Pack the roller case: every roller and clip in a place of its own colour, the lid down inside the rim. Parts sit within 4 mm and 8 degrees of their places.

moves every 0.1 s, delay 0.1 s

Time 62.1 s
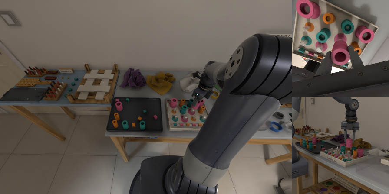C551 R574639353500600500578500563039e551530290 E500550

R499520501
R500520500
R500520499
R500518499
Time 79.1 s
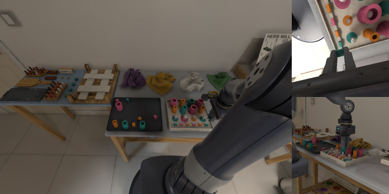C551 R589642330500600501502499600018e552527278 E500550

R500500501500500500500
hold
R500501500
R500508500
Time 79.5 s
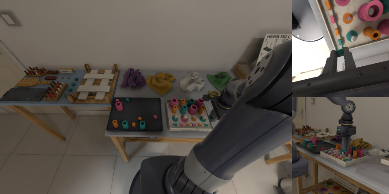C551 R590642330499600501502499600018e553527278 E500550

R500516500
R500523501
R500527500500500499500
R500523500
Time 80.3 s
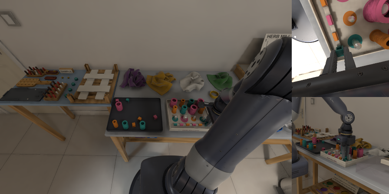C551 R590657330500600500502500600018e560532288 E500550

R500501500
hold
hold
R500500500500500500510
R500500500500500500509
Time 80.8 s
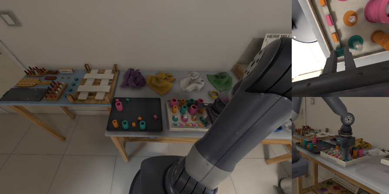C551 R590658330500600500502500600019e560532289 E500550

hold
hold
R500495499
R500487499
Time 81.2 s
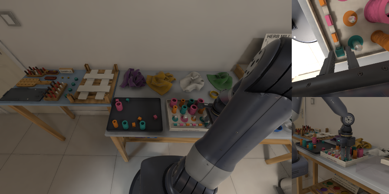C551 R589657330500600500502500600027e559531288 E500550

R499477500500500500508
R497468500
R485468500
R468476500500498500500
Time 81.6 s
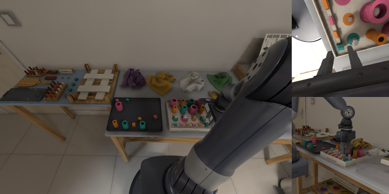C551 R587646330500600500502500600035e553528280 E500550

R453487500500497500500
R449495500500497501500
R446498501500497501500
R446500501500497501500
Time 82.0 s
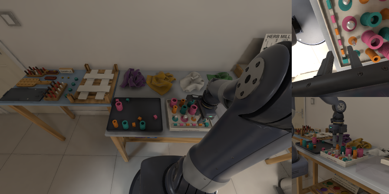C551 R566642331500600500497500600035e544526272 E500550

R445500501500496500500
R447500501500496500500
R445500501500497501500
R447501501500497501500
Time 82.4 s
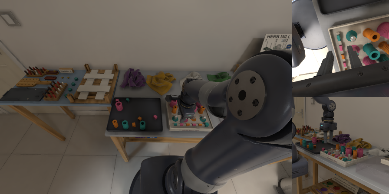C551 R542642331501600500492500600035e540525269 E500550

R447500501500496501500
R445500502500496501500
R445501501500497501500
R446501501500497501500
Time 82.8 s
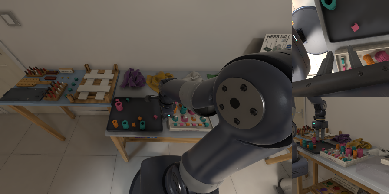C551 R519642332501600500487500599035e536525272 E500550

R446501502500497501500
R446503502500496501500
R447506502500496501500
R451509502
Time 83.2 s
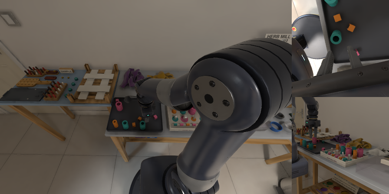C551 R496643332501600500481500598035e528527278 E500550

R461511502500498501500
R475510501
R487507500
R496503500
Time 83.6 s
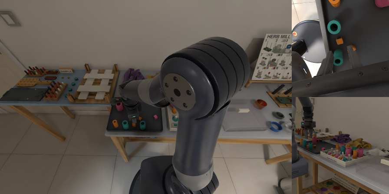C551 R484647332500600500480500598035e521530283 E500550

R500501500
hold
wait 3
R502500500
hold
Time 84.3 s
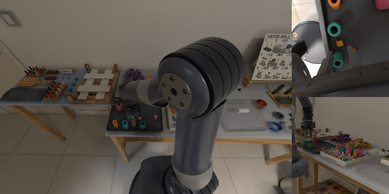C551 R483647332500600500480500598035e521530284 E500550

hold
hold
R500508499
R500518498
R500527498
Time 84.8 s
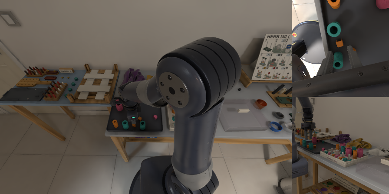C551 R483651332500600500480500598035e519531286 E500550

R501531499
R501525500
R501514500500500500478
R501506500
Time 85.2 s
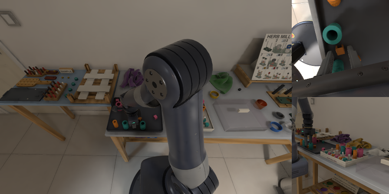C551 R483662332500600500480500598032e514535292 E500550

hold
R501500500
hold
hold
R500500500501500500494
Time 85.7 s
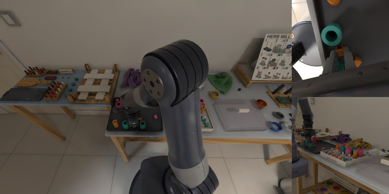C551 R483662332500600500480500598018e514535293 E500550

hold
hold
R501500499
hold
R501495500
